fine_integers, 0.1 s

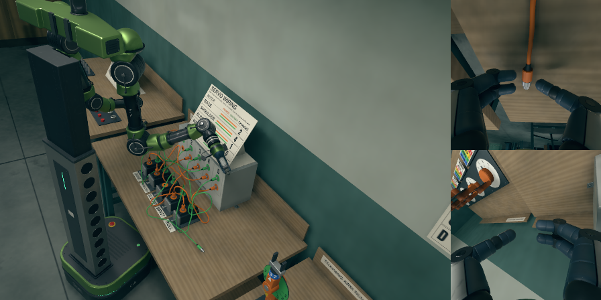R 222 -698 365, 2 -62 -78, 68 58 -45, 29, tips 0 -24 129, 12 23 131, -12 23 130. L 423 192 25, -15 13 -98, -50 -87 -4, 28, tips 0 23 129, 12 -22 131, -12 -22 130. Base. Camera -805 -1293 1359, 69 42 -59, 59 -80 11
22204,-69833,36494,9887,25657,-8851,2921,0,-2351,12898,1152,2257,13070,-1151,2302,13049,42343,19191,2487,-29434,7779,2695,2791,0,2307,12923,1152,-2187,13074,-1152,-2202,13046,0,0,0

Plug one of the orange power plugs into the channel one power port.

22203,-69827,36506,9887,25657,-8850,2893,0,-2326,12843,1152,2248,12993,-1152,2309,13041,42224,19216,1041,-29566,7483,2641,2806,0,2302,12929,1151,-2179,13082,-1151,-2195,13054,-8,7,-3
